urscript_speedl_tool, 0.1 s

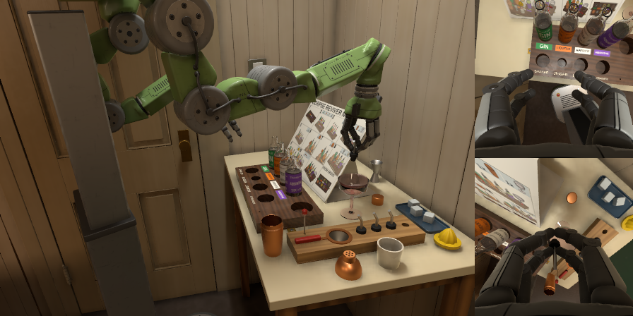R 334 322 860, -5 100 7, 67 8 -74, 0, tips 18 -5 146, 18 8 146, -18 10 147, -18 -8 147. L -43 313 1058, 41 91 10, 23 0 -97, 64, tips 18 40 146, 18 -40 146, -18 -39 146, -18 40 146. Base. Camera 529, -3 36 93, 100 7 0

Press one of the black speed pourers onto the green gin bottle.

speedl(in_tool([0.063, -0.271, -0.012, 0.20, -0.13, -0.87]), a=5) # right
rq_move(254) # right
set_thumb([0.000, 0.000, 0.000]) # right
set_index([0.000, 0.009, 0.006]) # right
set_middle([0.000, 0.000, 0.000]) # right
set_ring([0.000, 0.000, 0.000]) # right
speedl(in_tool([-0.003, 0.000, -0.002, 0.00, 0.00, 0.00]), a=5) # left
rq_move(125) # left
set_thumb([0.000, 0.000, 0.000]) # left
set_index([0.000, 0.000, 0.000]) # left
set_middle([0.000, 0.000, 0.000]) # left
set_ring([0.000, 0.000, 0.000]) # left
set_base([0.000, 0.000, 0.00])
